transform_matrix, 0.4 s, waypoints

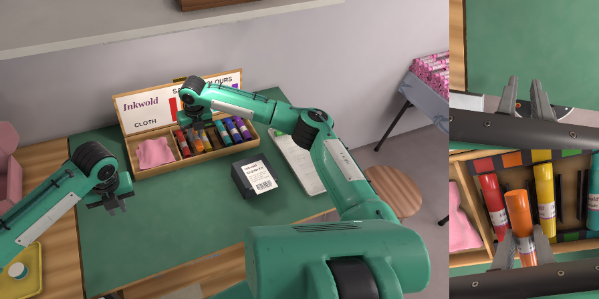R 723 -101 75, -2 0 -100, -8 -100 0, 25. L 503 212 162, -1 0 -100, -8 -100 0, 18. Camera 42 160 913, 54 -31 -78, -44 -90 4
right matrix: 0.997 -0.075 -0.016 0.723 -0.075 -0.997 0.001 -0.101 -0.016 0.000 -1.000 0.075; gripper: 0.025
left matrix: 0.996 -0.084 -0.006 0.503 -0.084 -0.996 0.000 0.212 -0.006 0.001 -1.000 0.162; gripper: 0.018

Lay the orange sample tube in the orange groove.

right matrix: 0.996 -0.086 -0.011 0.724 -0.086 -0.996 0.004 -0.099 -0.012 -0.003 -1.000 0.074; gripper: 0.000
left matrix: 0.996 -0.085 -0.006 0.503 -0.085 -0.996 -0.001 0.212 -0.006 0.001 -1.000 0.162
